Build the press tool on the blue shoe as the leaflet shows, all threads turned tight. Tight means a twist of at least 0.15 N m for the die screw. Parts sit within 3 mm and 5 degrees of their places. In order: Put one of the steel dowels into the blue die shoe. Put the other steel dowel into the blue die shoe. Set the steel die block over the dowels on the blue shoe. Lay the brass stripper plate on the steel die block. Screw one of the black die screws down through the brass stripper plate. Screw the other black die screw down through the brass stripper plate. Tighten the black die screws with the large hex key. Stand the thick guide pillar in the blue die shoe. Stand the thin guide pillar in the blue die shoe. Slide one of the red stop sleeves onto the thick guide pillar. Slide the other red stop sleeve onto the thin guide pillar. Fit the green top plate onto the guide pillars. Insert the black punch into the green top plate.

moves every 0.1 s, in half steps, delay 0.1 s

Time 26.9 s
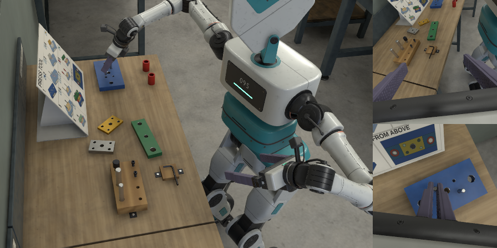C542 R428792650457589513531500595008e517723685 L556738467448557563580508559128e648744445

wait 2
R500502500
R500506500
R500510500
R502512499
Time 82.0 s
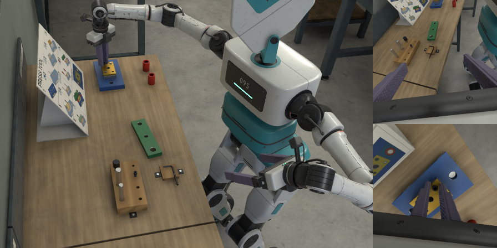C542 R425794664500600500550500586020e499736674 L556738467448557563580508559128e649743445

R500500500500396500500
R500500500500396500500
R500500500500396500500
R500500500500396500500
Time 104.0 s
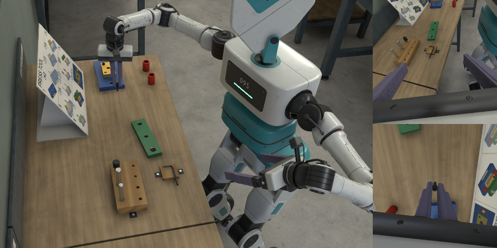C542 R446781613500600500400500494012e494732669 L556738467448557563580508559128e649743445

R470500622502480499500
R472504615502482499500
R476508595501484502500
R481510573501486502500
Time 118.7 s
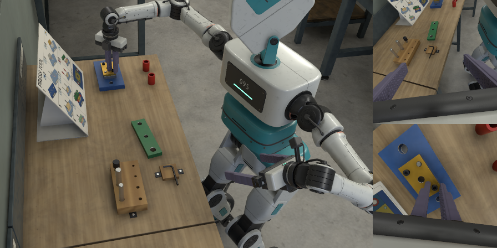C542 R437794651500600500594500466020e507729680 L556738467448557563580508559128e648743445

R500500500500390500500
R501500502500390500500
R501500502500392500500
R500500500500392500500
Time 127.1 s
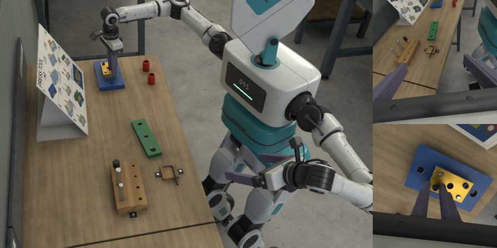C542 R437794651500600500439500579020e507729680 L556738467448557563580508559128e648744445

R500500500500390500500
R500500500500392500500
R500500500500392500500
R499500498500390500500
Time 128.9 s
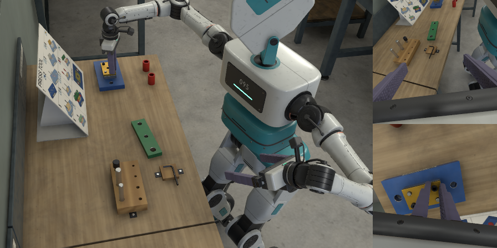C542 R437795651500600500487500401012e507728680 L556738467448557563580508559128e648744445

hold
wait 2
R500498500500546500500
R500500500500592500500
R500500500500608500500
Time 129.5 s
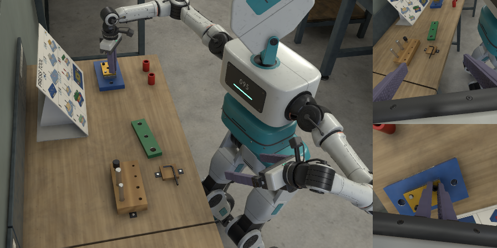C542 R437795651500600500464500407012e507728680 L556738467448557563580508559128e648744445

R500500500500610500500
R500500500500610500500
R500498500500608500500
R500498500500608500500
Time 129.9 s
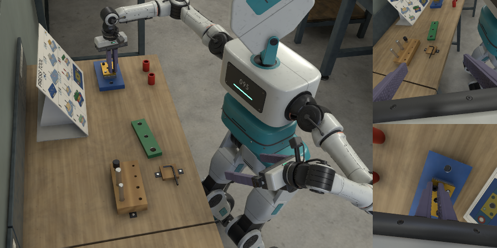C542 R437795651500600500407500463012e507728680 L556738467448557563580508559128e648744445

R500500500500610500500
R500500500500610500500
R500500500500608500500
R500500500500608500500
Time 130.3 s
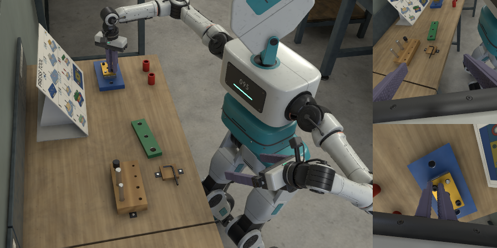C542 R437795651500600500410500543012e507728680 L556738467448557563580508559128e648744445

R500500500500610500500
R502500499500610500500
R502500499500610500500
R502500499500608500500
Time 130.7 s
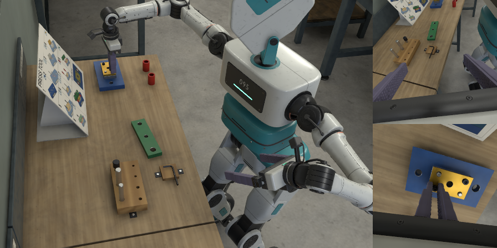C542 R437795651500600500471500596012e507728680 L556738467448557563580508559128e648744445

R502500499500608500500
R502500499500610500500
R502500499500610500500
R502500499500608500500
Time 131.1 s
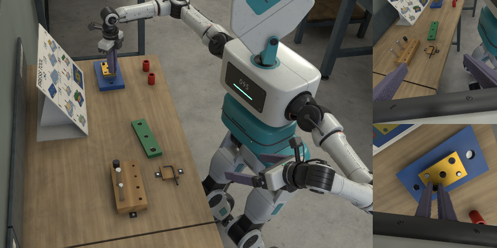C542 R437795652500600500551500586012e507727680 L556738467448557563580508559128e648744445

R502500499500608500500
R501500497500610500500
R501500497500610500500e498508501
R501500497500608500500
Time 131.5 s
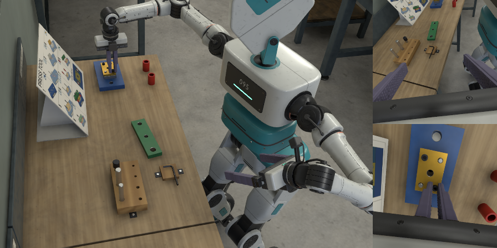C542 R437795652500600500598500521011e507727680 L556738467448557563580508559128e648744445

R501500497500608500500
R501500497500610500500
R499500498500602500500
R499500498498562501500
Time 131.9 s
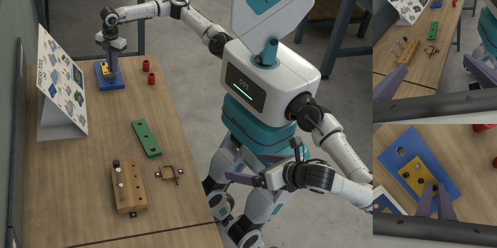C542 R437795652500600501582500443011e507728680 L556738467448557563580508559128e648744445

R499500498498522501500
R499500498500504500500
hold
hold
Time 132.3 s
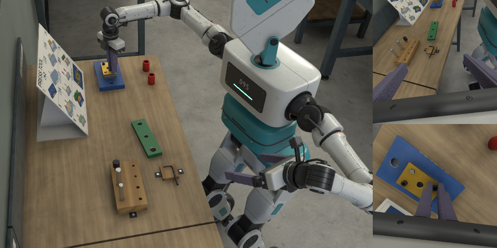C542 R437795652500600500570500429011e507728680 L556738467448557563580508559128e648744445

R499500498500500500510
R499500498500500500509
hold
hold
R500500500500492500500
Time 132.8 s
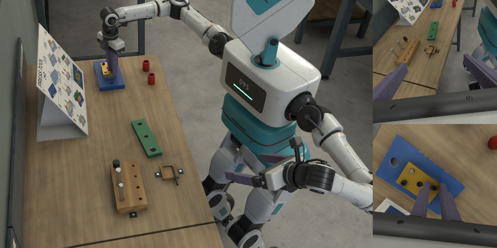C542 R437795651500600500570500429021e506728680 L556738467448557563580508559128e648744445

R501500502500454500500
R501500502500412500500
R500500500500394500500
R500500500500392500500
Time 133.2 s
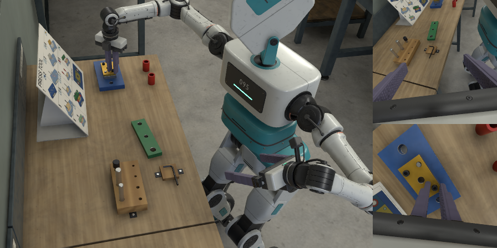C542 R437795651500600500594500466020e507728680 L556738467448557563580508559128e648744445

R500500500500392500500
R500500500500390500500
R500500500500390500500
R500500500500392500500
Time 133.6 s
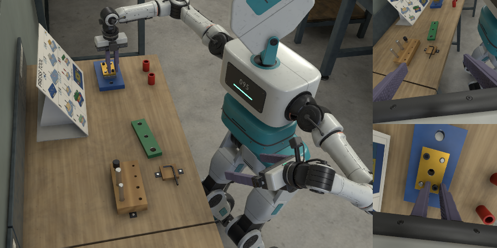C542 R437795651500600500589500546020e507728680 L556738467448557563580508559128e648744445

R500500500500392500500
R500502500500390500500
R500502500500390500500
R500500500500392500500
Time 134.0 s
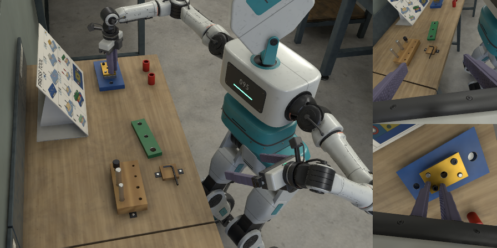C542 R437795651500600500526500596020e507728680 L556738467448557563580508559128e648744445

R501500502500392500500
R501500502500390500500
R500500500500390500500
R500500500502392499500
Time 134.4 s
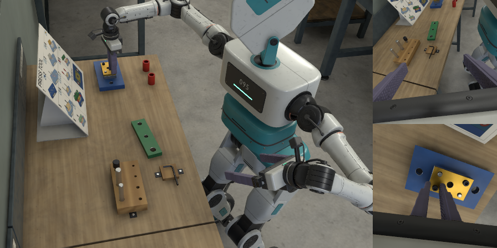C542 R437795651500600500447500585020e507727680 L556738467448557563580508559128e648744445

R500500500502392499500
R500500500500390500500
R500500500499390498500
R500500500499392498500
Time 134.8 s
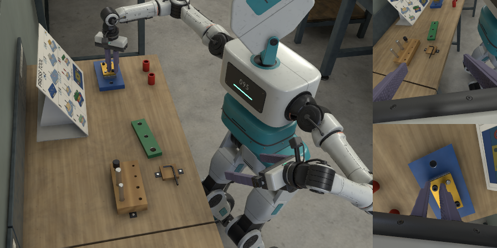C542 R437795651500600500402500519020e507727680 L556738467448557563580508559128e648744445

R500502500500392500500e499508503
R500500500500390500500
R499500498500390500500
R500502500500392500500
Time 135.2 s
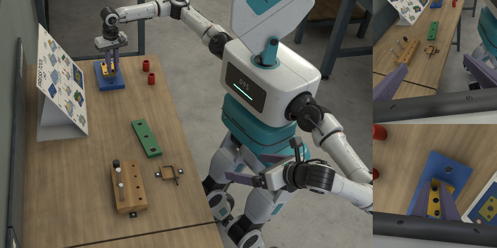C542 R437795651500600500420500440020e507729680 L556738467448557563580508559128e648744445

R500500500500392500500
R500500500500398500500
R500500500500436500500
R500500500500478500500
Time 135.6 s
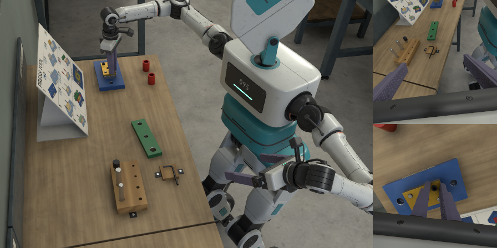C542 R437795651500600500483500402020e507728680 L556738467448557563580508559128e648744445

hold
R500502500502500499479
hold
R500500500
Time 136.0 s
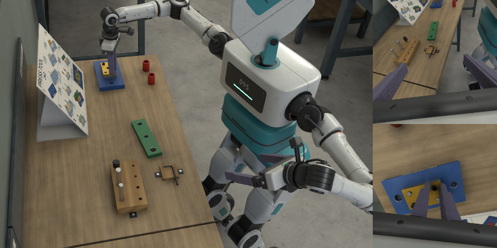C542 R437795651500600501487500401020e507729680 L556738467448557563580508559128e648744445

hold
hold
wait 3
R500500500498544501500
R500500500498586501500
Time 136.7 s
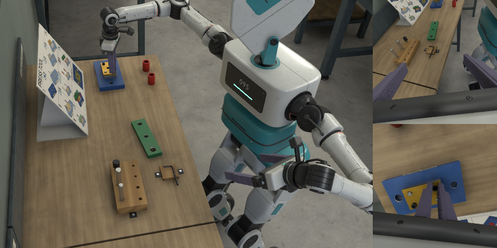C542 R437795651500600501487501401012e507729680 L556738467448557563580508559128e648744445

R500500500500602500500
R499500498500604500500
R499500498500604500500
R500500500500602500500
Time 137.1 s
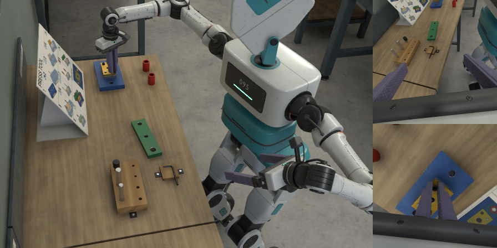C542 R437795651500600500425500434012e507728680 L556738467448557563580508559128e648744445

R500502500500602500500
R500502500500604500500
R500502500500604500500
R500502500500602500500
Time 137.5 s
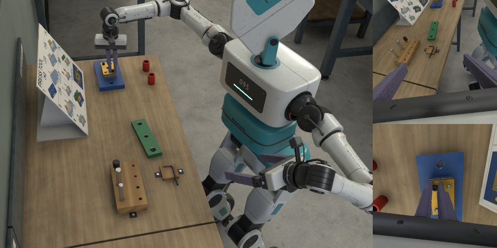C542 R437795651500600500400500505012e507728680 L556738467448557563580508559128e648744445

R500502500500602500500
R500502500500604500500
R500502500500604500500
R502502499500604500500
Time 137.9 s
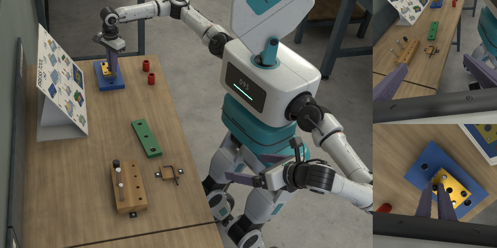C542 R437795651500600500433500574012e507728680 L556738467448557563580508559128e648744445

R502502499500604500500
R502502499500602500500
R502502499500602500500
R502502499500604500500
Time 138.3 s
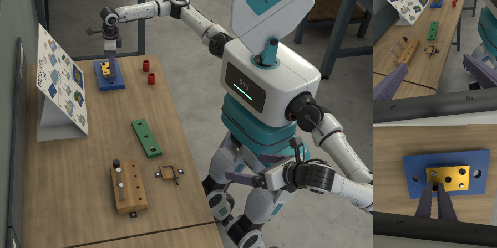C542 R437795651500600500505500600012e507728680 L556738467448557563580508559128e648744445

R502502499500604500500
R502502499500602500500
R501502497500602500500
R501502497500604500500
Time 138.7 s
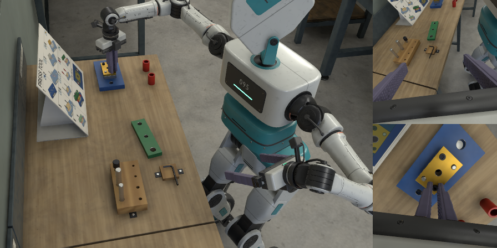C542 R437795652500600500574500568012e507727680 L556738467448557563580508559128e648744445

R501502497500604500500e498506501
R501502497500602500500
R501502497498602501500
R501502497498598501500
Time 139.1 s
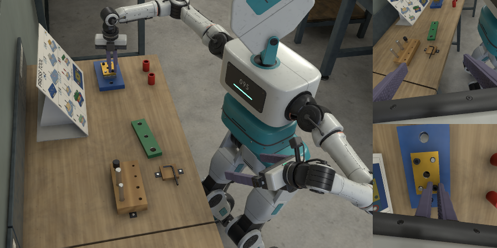C542 R437795652500600501600500496012e507728680 L556738467448557563580508559128e648743445

R499502498500576500500
R500502500499552498500
R502502499500542500500
R502502499500536500500
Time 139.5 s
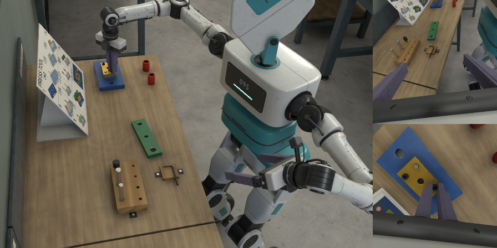C542 R437795651500600500582500442011e507728680 L556738467448557563580508559128e648744445

R502502499499522498500
hold
R502502499500502500500
hold
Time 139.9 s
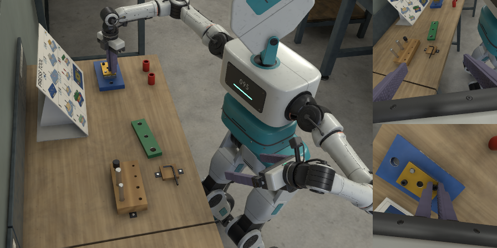C542 R437795651500600500571500429012e507728680 L556738467448557563580508559128e648743445

hold
R502502499500500500513
hold
hold
hold
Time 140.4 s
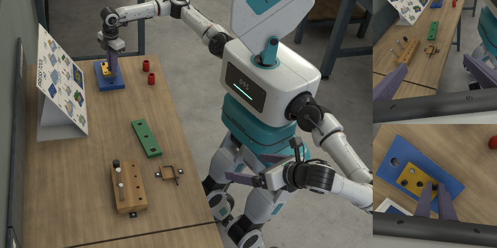C542 R437795651500600500570500429023e507728680 L556738467448557563580508559128e648743445

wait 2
R500496500
R502488499500496500500
R503478492500486500500
R508476483501474502500
